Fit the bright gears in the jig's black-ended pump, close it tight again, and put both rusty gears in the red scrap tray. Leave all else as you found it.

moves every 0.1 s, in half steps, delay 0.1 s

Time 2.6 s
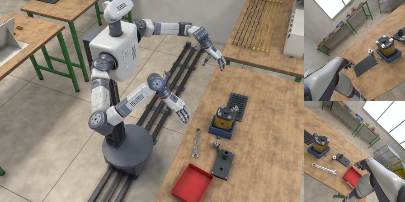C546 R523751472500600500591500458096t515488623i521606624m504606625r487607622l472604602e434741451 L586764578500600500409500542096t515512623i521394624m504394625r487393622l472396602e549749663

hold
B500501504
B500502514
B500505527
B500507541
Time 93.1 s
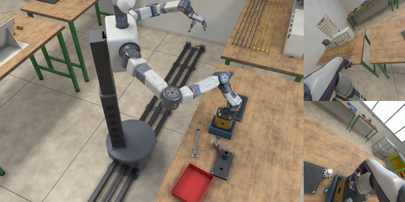C546 R609792515499600500584501445004t516533624i516560625m507544564r490541557l479541551e517741490 L574763683500600500401500483096t515512623i521394624m504394625r487393622l472396602e495749732

R500500500501398499500
R501500499501410499500
R501500499501414499500
R501498499503414500500
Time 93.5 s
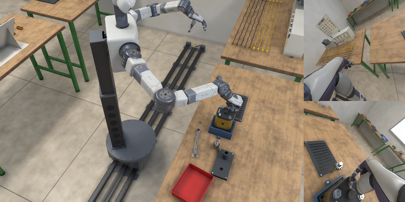C546 R609792515499600499599501511004t516533624i516560625m507545563r490542556l478542551e508738483 L574764683500600500401500483096t515512623i521394624m504394625r487393622l472396602e494749732

R501498499503414500500
R501498499500412500500
R501496499500408500500
R503496500500406500500e564512552
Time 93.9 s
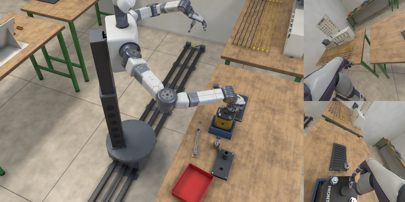C546 R609792515500600499576501565004t516533624i516560625m507545563r490542556l478542551e511740485 L574764683500600500401500483096t515512623i521394624m504394625r487393622l472396602e494749732

R501496501501408499500
R503496500500412500500
R500496500500422500500
R500494500499450501500
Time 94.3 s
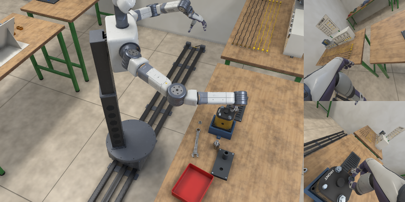C546 R609792515501600500525500597004t517533624i516560625m507545563r490542556l478542551e525742497 L574763683500600500401500483096t515512623i521394624m504394625r487393622l472396602e495749732

R500496500
R500496500
R499492499
R500486500t498512496r500501500
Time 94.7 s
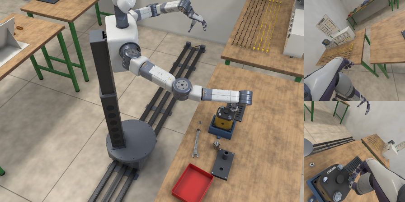C546 R609791515501600500510500599004t516533624i516560625m507545563r490542556l478542551e532740505 L574764683500600500401500483096t515512623i521394624m504394625r487393622l472396602e495749732

R500484500
R499488501
hold
Rt502512497
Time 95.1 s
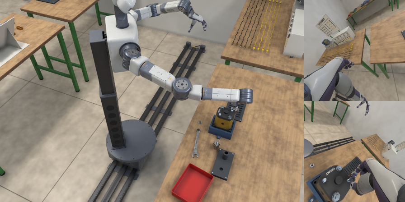C546 R609788515500600500510500599004t513534623i516560625m507545563r490543556l478542551e532739504 L574764683500600500401500483096t515512623i521394624m504394625r487393622l472396602e495749732

hold
hold
R493492504500506500500
R480476510500514500500e458496449
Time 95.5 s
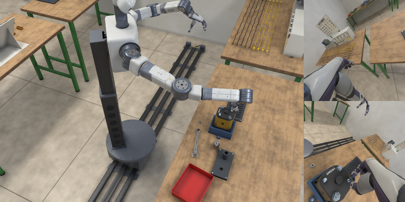C546 R609788515500600500511500599004t514533624i516560625m507545563r490543556l478542551e531739504 L574764683500600500401500483096t515512623i521394624m504394625r487393622l472396602e495749732

R459470521500524500500e431496422
R442474529500532500500t503513496e413494414
R431480534503538500500e404490417
R422486539503548500500
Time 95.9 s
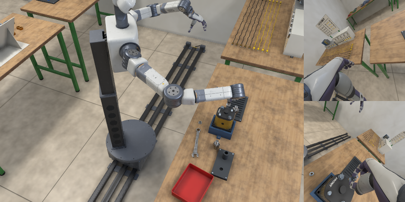C546 R601783519500600499528501596004t515533624i516560625m507545563r490543556l478542551e520739492 L574764683500600500401500483096t515512623i521394624m504394625r487393622l472396602e495749732

R413492547501558499500
R407506550500566500500
R413526547501568499500
R426546541503570500500
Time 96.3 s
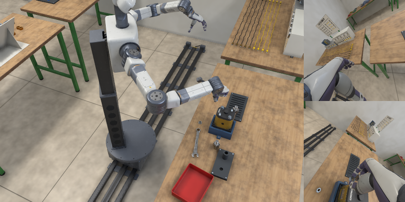C546 R584783528500600498563501578004t515533624i516560625m507545563r490543556l478542551e499734477 L574764683500600500401500483096t515512623i521394624m504394625r487393622l472396602e495749732

R446570530503572500500
R468588518503572500500
R487604509503568500500
R497612506501566499500
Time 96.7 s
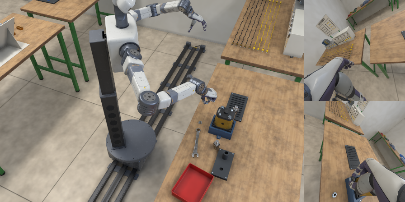C546 R574798533500600500592500539004t515533624i516560625m507545563r490543556l478542551e488732473 L574764683500600500401500483096t515512623i521394624m504394625r487393622l472396602e494749732

R500618503500566500500
R500618500500568500500
R501606499499556499500
R503588497499540499500e539542524
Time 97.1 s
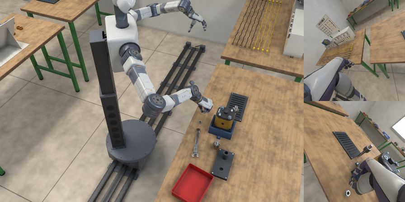C546 R574818534499600501600501501004t515533624i516560625m507545563r490543556l478542551e495740477 L574764683500600500401500483096t515512623i521394624m504394625r487393622l472396602e495749732

R503566497499520499500e529528520
R501550499e515524513
R500534500
R499516499499502501500t501512496i502488496
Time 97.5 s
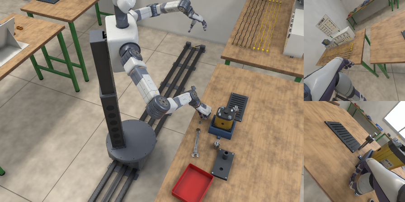C546 R574833534500600500599500483004t515533624i516560625m507545563r490543556l478542551e500747480 L574764683500600500401500483096t515512623i521394624m504394625r487393622l472396602e495749732

Rt501505499i501495499
R500500500t500499500i500501500
Rt500497500i500502500
Rt500496500i500504500
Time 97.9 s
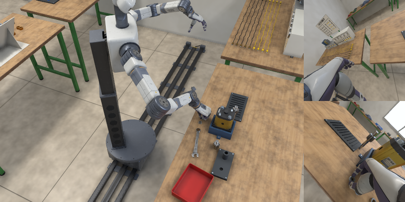C546 R574834534500600500598500483007t515532624i516561625m507545563r490543556l478542551e501749481 L574764683500600500401500483096t515512623i521394624m504394625r487393622l472396602e495749732

hold
hold
Ri499502500
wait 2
R500478500
